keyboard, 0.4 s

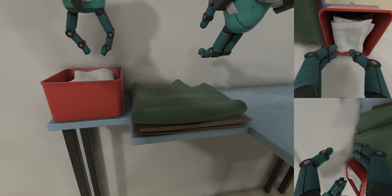R 145 -8 365, -12 43 89, 7 90 -43, 50, tips 0 -34 145, 12 33 147, -12 33 147. L -142 20 399, -3 94 34, -99 2 -14, 28, tips 0 23 146, 12 -22 146, -12 -22 147. Base. Head -8 23. Camera 982, 0 39 92, 100 0 0

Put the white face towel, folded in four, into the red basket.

L> d3 r7 s9 i1 z40 thumb 0 21 0 index 0 -21 0 middle 0 -20 0
